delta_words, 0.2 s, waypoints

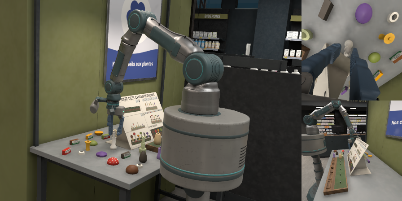R -176 478 1646, 0 100 0, -97 0 24, 30. Base. Camera 569, 1 17 98, 100 -7 0

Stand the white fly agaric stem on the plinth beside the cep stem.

R down 28 tipaway 0
